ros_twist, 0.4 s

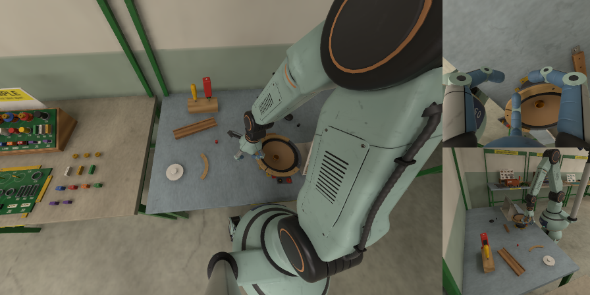R 326 54 132, 1 -1 -100, 47 -88 1, 44, tips 0 -29 133, 26 15 133, -26 15 133. Base. Camera 34 203 751, 48 -5 -87, -10 -99 0

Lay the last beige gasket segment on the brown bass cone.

twist: {linear: {x: -0.003, y: 0.114, z: -0.014}, angular: {x: -0.01, y: 0.00, z: 1.18}}
gripper: {position: 0.043}
thumb: {thumb_x: 0.000, thumb_y: 0.000, thumb_z: 0.000}
index: {index_x: 0.000, index_y: 0.000, index_z: 0.000}
middle: {middle_x: 0.000, middle_y: 0.000, middle_z: 0.000}
cmd_vel: {linear: {x: 0.000, y: 0.000}, angular: {z: 0.000}}
